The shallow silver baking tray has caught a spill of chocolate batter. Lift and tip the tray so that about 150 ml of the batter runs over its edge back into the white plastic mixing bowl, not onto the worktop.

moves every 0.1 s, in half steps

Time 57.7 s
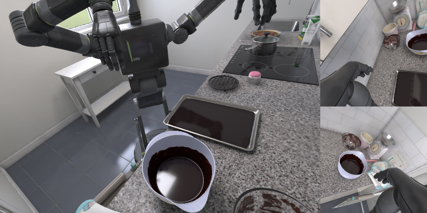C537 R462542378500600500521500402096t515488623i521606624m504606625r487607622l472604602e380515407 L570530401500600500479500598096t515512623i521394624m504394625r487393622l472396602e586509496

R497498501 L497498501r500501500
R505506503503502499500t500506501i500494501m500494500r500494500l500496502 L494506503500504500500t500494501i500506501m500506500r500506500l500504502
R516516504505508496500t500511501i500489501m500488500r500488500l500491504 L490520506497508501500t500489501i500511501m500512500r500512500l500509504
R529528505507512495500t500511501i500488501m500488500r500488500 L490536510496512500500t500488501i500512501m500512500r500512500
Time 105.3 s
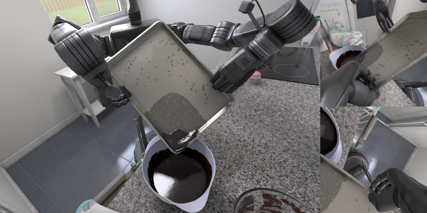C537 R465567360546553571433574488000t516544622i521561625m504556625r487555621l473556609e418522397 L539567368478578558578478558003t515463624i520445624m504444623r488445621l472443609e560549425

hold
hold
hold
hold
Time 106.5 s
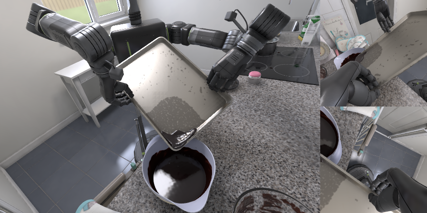C537 R464573369547569555434569469000t516544622i521561625m504556625r487555621l472556609e401512403 L538574377480592535578493563003t515463623i520445624m504444624r488445621l472443609e578562439

R497522535462500495500e439488519 L492526535464500499500
R499520527468500496500e455492516 L494526527470500497500
R500512516480502498500 L496516516482500499500
L495506509491500500500
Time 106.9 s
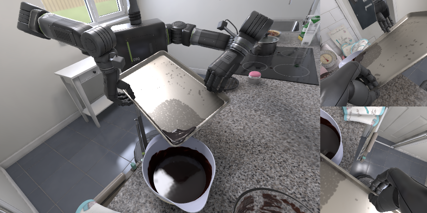C537 R464578373549577542436564458000t516544622i521561625m504556625r487555622l472556609e391510406 L538579381481597518578504563003t515463623i520445624m504444624r488445621l472443609e586569450

hold
R502494501498500499500
hold
hold
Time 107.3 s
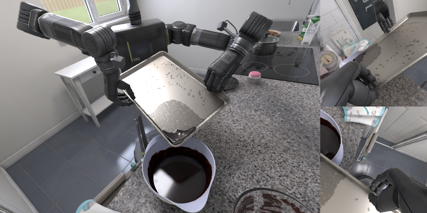C537 R464578373548577542436564457000t516544622i521561625m504556625r487555622l472556609e391510406 L538579380481597517578504563003t515463623i520445624m504444624r488445621l472443609e587569451

hold
R501494503
hold
hold
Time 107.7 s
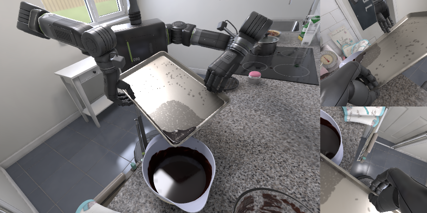C537 R464578373548577542436564457000t516544622i521561625m504556625r487555622l472556609e391510406 L538579381481597517578504563003t515463623i520445624m504444624r488445621l472443609e587569451

hold
hold
hold
hold
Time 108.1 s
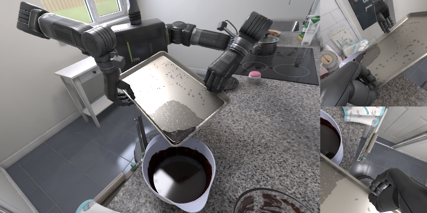C537 R464578373548577542436564457000t516544622i521561625m504556625r487555622l472556609e391510406 L538579381481597517578504563003t515463623i520445624m504444624r488445621l472443609e587569451

hold
hold
hold
hold
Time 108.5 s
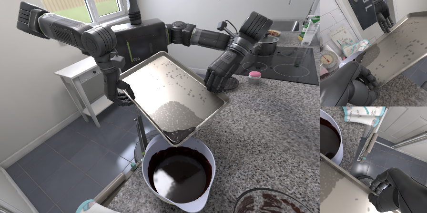C537 R464578373548577542436564457000t516544622i521561625m504556625r487555622l472556609e391510406 L538579381481597517578504563003t515463623i520445624m504444624r488445621l472443609e587569451

hold
hold
hold
hold
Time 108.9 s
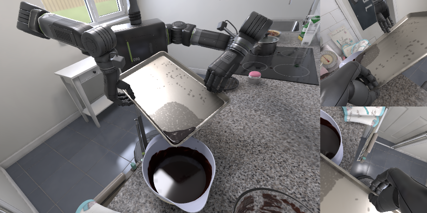C537 R464578373548577542436564457000t516544622i521561625m504556625r487555622l472556609e391510406 L538579381481597517578504563003t515463623i520445624m504444624r488445621l472443609e587569451

hold
hold
hold
hold
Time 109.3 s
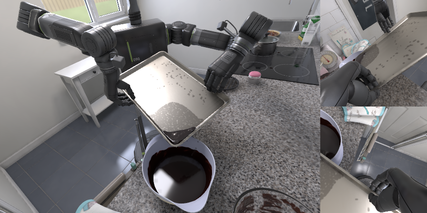C537 R464578373548577542436564457000t516544622i521561625m504556625r487555622l472556609e391510406 L538579381481597517578504563003t515463623i520445624m504444624r488445621l472443609e587569451

hold
hold
hold
hold
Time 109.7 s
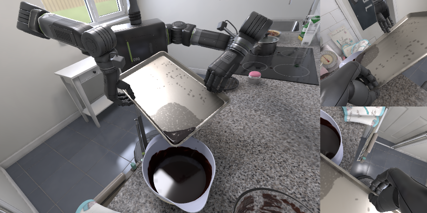C537 R464578373548577542436564457000t516544622i521561625m504556625r487555622l472556609e391510406 L538579381481597517578504563003t515463623i520445624m504444624r488445621l472443609e587569451

hold
hold
hold
hold
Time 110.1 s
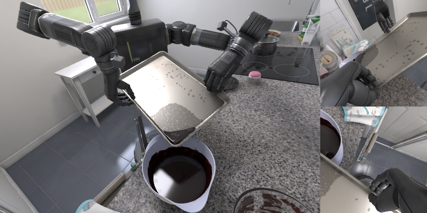C537 R464578373548577542436564457000t516544622i521561625m504556625r487555622l472556609e391510406 L538579381481597517578504563003t515463623i520445624m504444624r488445621l472443609e587569451

hold
hold
hold
hold
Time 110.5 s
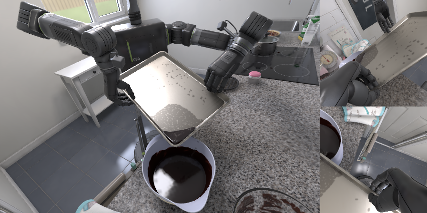C537 R464578373548577542436564457000t516544622i521561625m504556625r487555622l472556609e391510406 L538579381481597517578504563003t515463623i520445624m504444624r488445621l472443609e587569451

Lt505471486r500504498
hold
hold
hold
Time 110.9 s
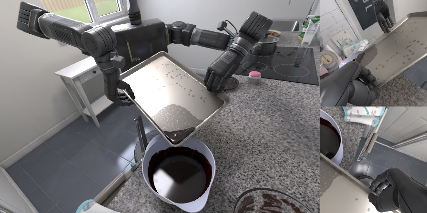C537 R464578373548577542436564457000t516544622i521561625m504556625r487555622l472556609e391510406 L538579381481597517578504563003t515463623i520445624m504444624r488445621l472443609e587569451

hold
hold
hold
hold
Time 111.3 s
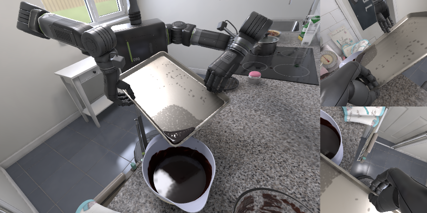C537 R464578373548577542436564457000t516544622i521561625m504556625r487555622l472556609e391510406 L538579381481597517578504563003t515463623i520445624m504444624r488445621l472443609e587569451

hold
hold
hold
hold
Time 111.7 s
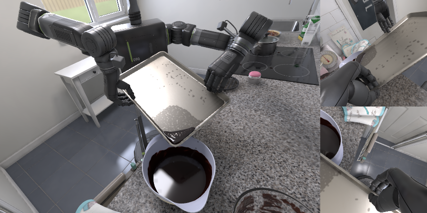C537 R464578373548577542436564457000t516544622i521561625m504556625r487555622l472556609e391510406 L538579381481597517578504563003t515463623i520445624m504444624r488445621l472443609e587569451

Rt501521489i498482492r501496499l502499500
hold
hold
Ri501484494l500499499
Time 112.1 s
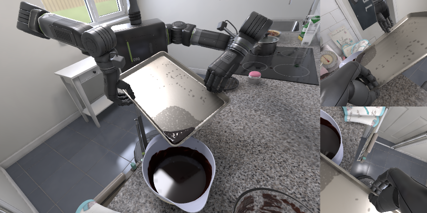C537 R464578373548577542436564457000t515544622i518560624m504556625r487555622l474556609e391510406 L538579380481597517578504563003t515463623i520445624m504444624r488445621l472443609e587569451

hold
hold
Rm501490495r501497499l499500500
hold
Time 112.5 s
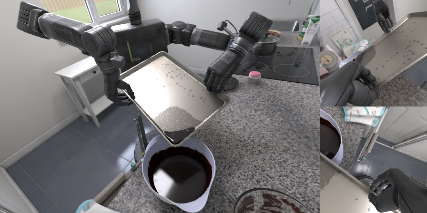C537 R464578373548577542436564457000t515544622i520561625m505556625r488555622l473557609e391510406 L538579380481597517578504563003t515463623i520445624m504444624r488445621l472443609e587569451

hold
hold
hold
hold
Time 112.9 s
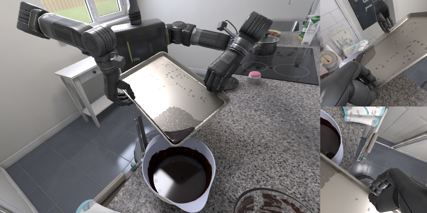C537 R464578373548577542436564457000t516544622i520561625m505556625r488555622l473557609e391510406 L538579380481597517578504563003t515463623i520445624m504444624r488445621l472443609e587569451

hold
hold
hold
hold
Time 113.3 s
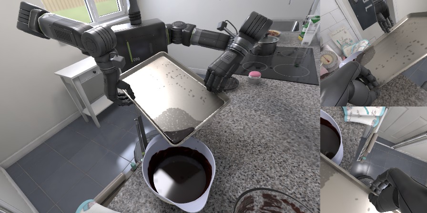C537 R464578373548577542436564457000t516544622i520561625m505556625r488555622l473557609e391510406 L538579380481597517578504563003t515463623i520445624m504444624r488445621l472443609e587569451

Lr500503499
hold
hold
hold
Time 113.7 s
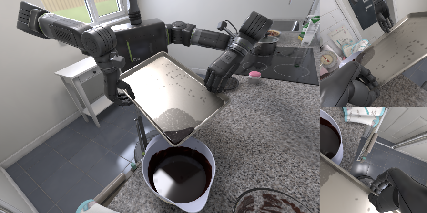C537 R464578373548577542436564457000t516544622i520561625m505556625r488555622l473557609e391510406 L538579380481597517578504563003t515463623i520445624m504444624r487445621l472443609e587569451

Rm500490496r500496498
hold
hold
hold
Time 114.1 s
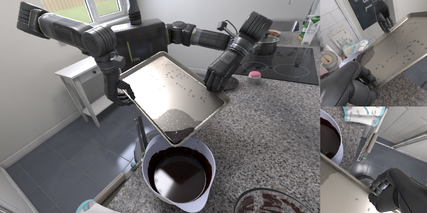C537 R464578373548577542436564457000t516544622i520561625m505556625r487555622l472557609e391510406 L538579380481597517578504563003t515463623i520445624m504444624r487445621l472443609e587569451

R520496504497498498500 L516498513498496499500
R541500509494496499500 L535502524494494499500
R564502517489494499500 L557506538492492498500
R576504519485492498500 L567506544489490499500
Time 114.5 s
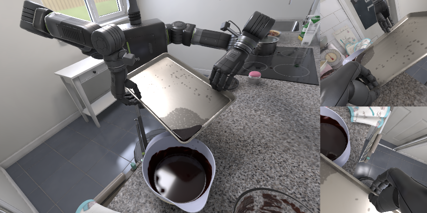C537 R470579374548578540437562453000t516544622i520561625m505556625r487555622l472557609e395509405 L543580384481597513576506565003t515463623i520445624m504444624r487444621l472443609e590570457

R586506522483490498500 L577508552488488498500
R590510523483488498500e574490498 L581512556483486498500
R597516524482486495500 L584520558484486496500
R599522523482486495500e578512491 L585526561484486496500
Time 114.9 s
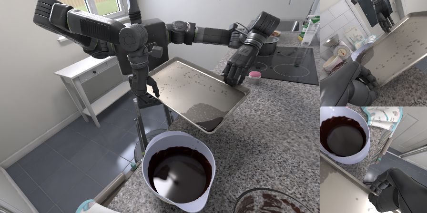C537 R489583378545582535443557440000t516544622i520561625m505556625r487555622l472557609e408508405 L561584394482598500570513571003t515463623i520445624m504444624r487444621l472443609e597570477

R598534522482486495500e577526485 L583536560484486496500
R596546521482486495500 L581548561484484496500
R584560517483486493500 L568562554487484495500
R573574513485486494500e569544488 L557576550489484496500
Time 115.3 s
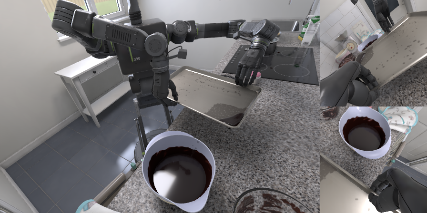C537 R504591381544584531450552431000t516544622i520561625m505556625r487555622l472557609e422513402 L575592403485598489564518575003t515463623i520445624m504444624r487444621l472443609e600562500

R556582506489488494500e555560480 L539584542490486497500
R543584501491488495500e546562480 L525586534493486496500
R530580496495488497500e534562480 L513582526497488498500
R521574495497490498500e525566480 L506574522498488499500
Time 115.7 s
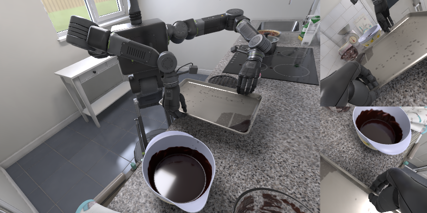C537 R513609381543585531458549423000t516544622i520561625m505556625r487555622l472557609e430524399 L581610410488598483557521579003t515463623i520445624m504444624r487444621l472443609e599552511

R515566494499492497500e520564481 L501566519500490500500
R512556495499492497500e517554486 L498556515501490498500
R509536491e514538492 L498538503
R509524487498496499500e513536493 L500526496500496500500
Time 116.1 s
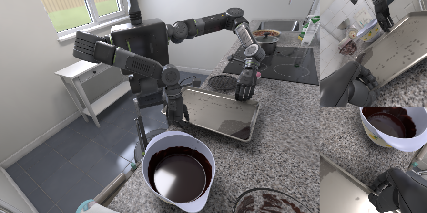C537 R515619380542585533462549421000t516544622i520561625m505556625r487555622l472557609e432534395 L582621412489598482553521582003t515463623i520445624m504444624r487444621l472443609e599551511

R509518484e509542491 L501520489500496500500
R509522484500498500500 L500524491502496501500
R507524488500498500500m500490495r501495498 L498526495502496501500
R508522490e508532498 L499524497
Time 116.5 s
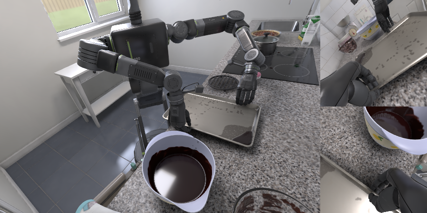C537 R516624376541585533463549421000t515544622i520561625m504556625r487555622l472557609e433541394 L583626410489598482551521583003t515463623i520445624m504444624r487444621l472443609e600555509

R506520497499498497500e505534496 L498522499500496500500
R504516497e500530496 L497518501
R500512500e505518498 L495512502
R501506503e506510501 L496506500
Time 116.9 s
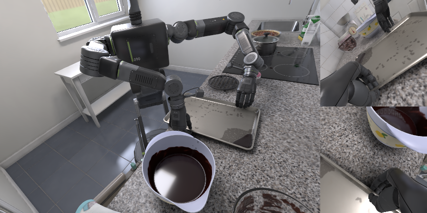C537 R517628376541585534465549420000t515544622i520561625m504556625r487555622l472557609e433546393 L583629410489598481550522584003t515463623i520445624m504444624r487444621l472443609e600556509

Re506506501
R501496503
hold
hold
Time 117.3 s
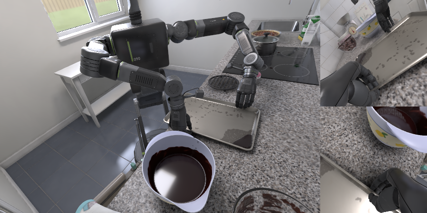C537 R517628376541585534465549420000t515544622i520561625m504556624r487555622l472557609e433547393 L583630410489598481550522584003t515463623i520445624m504444624r487444621l472443609e600557508

R501494503500500500500
hold
hold
L497496501
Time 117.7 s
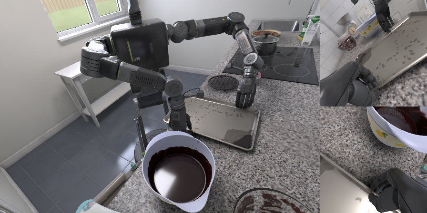C537 R517628376540585534465549420000t515544622i520561625m504556624r487555622l472557609e433547393 L583630410489598481550522584003t515463623i520445624m504444624r487444621l472443609e600557508

hold
Rt501517492i500487495m500492496r501496498 Lt504477491i500509497
Rt500507498i500495499m500497499r500499499 Lt501491497i500504499m500501499r500501500
R500492500t500499500i500501500m500501500r500501500l500501500 Lt500501500i500499500m500499500r500499500
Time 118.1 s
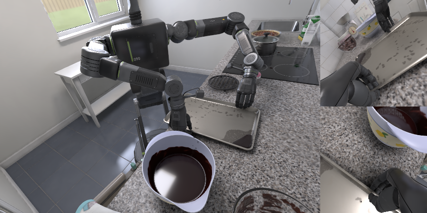C537 R517628376541585534465549420001t515543622i520562625m504557625r487555622l472557609e433547393 L583630410489598481550522584004t515464624i520445624m504444623r487444621l472443609e600557508

R500492500t500499500i500501500r500501500 L497494501l500498500
R500490500t500498500i500501500m500501500r500501500l500502500 Lt500501499i500498499m500498500r500498500l500497500
Rt500498500i500501500m500501500r500502500l500503500 L499494502t501501499i500497500m500497500r500497500l500497500
R498490499t500493500i500504499m500505499r500504500l500506500 L499494502t501504500i500494501m500494501r500493500l500494500
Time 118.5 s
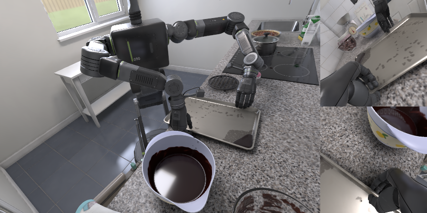C537 R517628376541585534465549420007t515541622i520565626m504560626r487559622l472560609e433547393 L583629410489598482550521584011t514468623i520442624m504441624r487442621l472440609e600557508

R497492498t500485501i501511499m501509499r500511499l499512500 L499494502t501511500i500487501m500488501r500488500l500488500
R497490498t500484502i501513499m501511499r500518499l499512500 Li501488501m500489501r500488500l501490500
R497492498t500488502i501511500m501511500r501515498l500509500 L499496502l500491500
Ri501502500m500507499r501506499 Lt500502501l500495500
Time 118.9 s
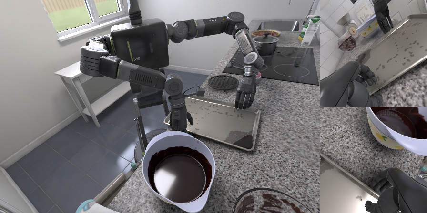C537 R517626375541585534465549420037t515525624i521579625m505574625r488576621l472573609e433546393 L583629410489598482550521584033t515478624i521430625m504430625r487429621l473428609e600556509

Rt500497500i500496500m500501500r500498500 Li500499501
R496496503t500497500i500494501l500502500 L497494501t500501501i500498501m500498501r500498500l500498500
R495480504i500495501m499497501 L497480501
R494462506 L495460497i500499500r500499500
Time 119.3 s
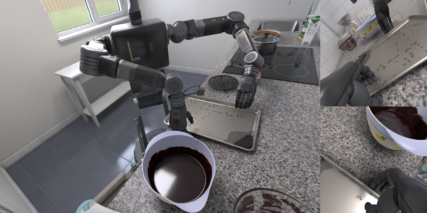C537 R517625375541585534464549420037t515522624i521573626m504573625r487573621l472575609e433546393 L583627410489598482550521584036t515479625i521428626m504428626r487427621l473426609e600556509

R491444509498502499500 L490444492499502497500
R485438510498506499500 L484436487499504497500
R478430511497510498500 L479434479496506495500
R471426507496516500500 L473432471493510496500
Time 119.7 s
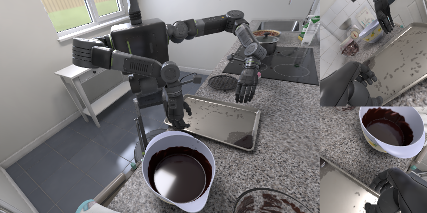C537 R515615377543585531462548421036t515521624i521572626m504572625r487573621l472575609e429539393 L581617408490598481552521583036t515479625i521428626m504428626r487427621l473425609e600554509

R460424503494518499500 L464432462491514495500
R451422498494520499500 L460432453490516494500
R441424490492522498500 L453436444490516492500
R435424482492522498500 L450438438489514491500
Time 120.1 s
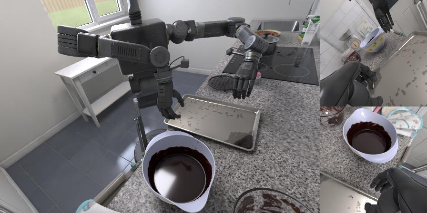C537 R507600376547586521452545424036t515521624i521572626m504572625r487573621l472575609e420528395 L574605399492597476560524576036t515479625i521428626m504428626r487427621l473425609e600561504

R426430473492524498500e441450515 L445442431489516491500e499554424
R420434467494524499500 L440444426489516491500
R417440456492524498500 L436452421489518491500
R417446447492524498500 L434456420488516493500
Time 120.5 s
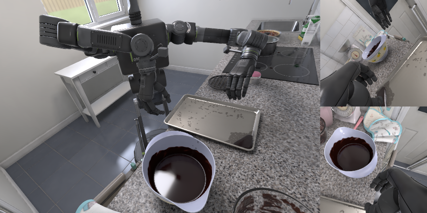C537 R491587368551586507440541431036t515521624i521572626m504572625r487573621l472575609e408520398 L562594383494595469571526566036t515479625i521428626m504428626r487427621l473425609e599571488

R419456439491526500500 L434464418488516493500
R423466432491526500500 L434468418489516491500
R429474422491526500500 L433474415487518491500
R435486416492526498500 L435478416487518491500
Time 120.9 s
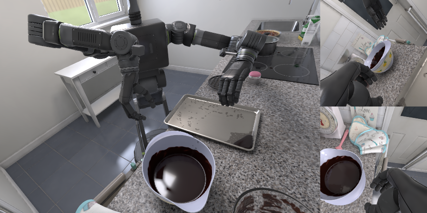C537 R477581354551586494430538440036t515521624i521572626m504572625r487573621l472575609e398518399 L550589366495593463579526556036t515479625i521428626m504428626r487427621l473425609e593576468

R448496412490526497500e492506498 L435486416487518491500
R458506411490524497500 L438490418488516493500
R471512413489524499500 L441498421488516493500
R479522418491524500500 L445504426488516493500
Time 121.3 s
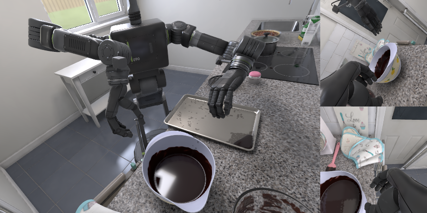C537 R470582336551584481421536450036t515521624i521572626m504572625r487573621l472575609e398521398 L539588350495590457586526545036t515479625i521428626m504428626r487427621l473425609e584577450

R492528423491524500500 L449510431487516491500
R500534429492524498500 L453514435489516491500
R506536439490524497500 L459518441489514491500e453496449
R509536450490522497500 L463520447490514494500
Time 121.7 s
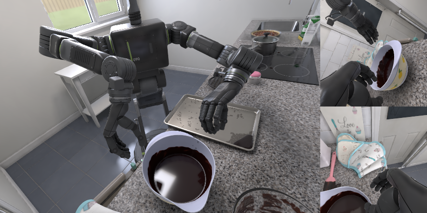C537 R470589322548582469415535461036t515521624i521572626m504572625r487573621l472575609e406527395 L530591338495587451591524534036t515479625i521428626m504428626r487427621l473425609e574578439

R514536462491520500500 L468522455488514493500
R514534471491518500500 L474524465490514494500
R511524483494514499500 L484518480
R504510493 L493506492
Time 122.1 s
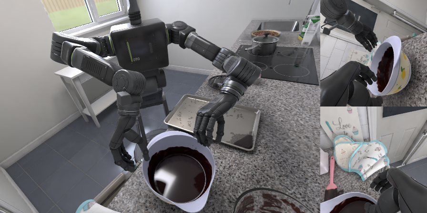C537 R473595316545581461411534469036t515521624i521572626m504572625r487573621l472575609e414532393 L526595331494585447594523526036t515479625i521428626m504428626r487427621l473425609e568578433

L497498501498500499500
hold
hold
hold
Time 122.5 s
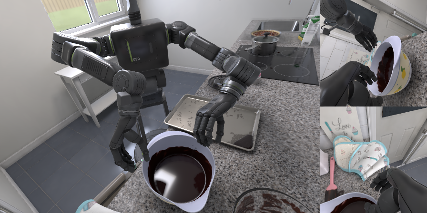C537 R473595316544580461411534469036t515521624i521572626m504572625r487573621l472575609e415533393 L526595331494584446594523525036t515479625i521428626m504428626r487427621l473425609e567578433

R500506500 L498506499
R503516499 L497516496
R505528498e508536490 L496526495
R506534497 L495532493
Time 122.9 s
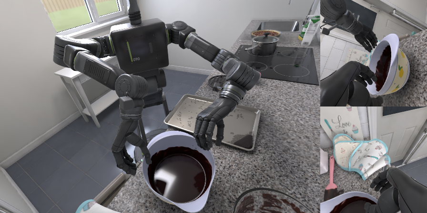C537 R474599316544581461411534469036t515521624i521572626m504572625r487573621l472575609e416535392 L526599330494584447594523525036t515479625i521428626m504428626r487427621l473425609e566579433

R505538496 L493536492
R507538495t500502500i500496500m500497500r500498500l500496500 L493538492t500495500i500504500m500504500r500503500l500502500
R506538497t500508500i500494500m500495500r500492500l500494500 L495536493t500493500i500506500m500506500r500508500l500508500
R506534497t500510500i500494500m500495500r500490500l500494500 L495534493t500493500i500506500m500506500r500505500l500509500
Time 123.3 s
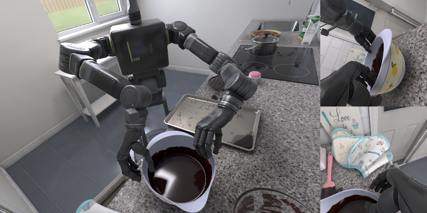C537 R475606314544581461411534469031t515524624i521569626m504570625r487570621l472572609e418541391 L525605328494584447594523526029t515475625i521431626m504431626r487430621l472428609e564583432

R504530497t500504500i500494500m500495500r500496500l500495500 L496530495t500494500i500506500m500506500r500505500l500505500
R504524497t500504500m500495500r500497500l500495500 L495526497t500496499i500503499m500502499r500504500l500503500
R502514501t500503499i500497499m500499499 Lt501486496i500507498m500504498
Rt501512497i500493498m501497499 L497504501t500496498i500503499m500502499
